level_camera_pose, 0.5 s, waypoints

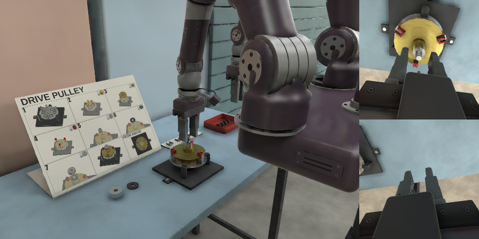R 210 308 1008, -1 100 0, 67 1 74, 25. L 29 377 834, 0 100 0, 68 0 73, 39. Base. Camera 1344, 0 36 93, 100 0 0
R553577502499600500567501574025 L507594459500600500568500573039 B500500500

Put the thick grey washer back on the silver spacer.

L497589453501600500568499573044
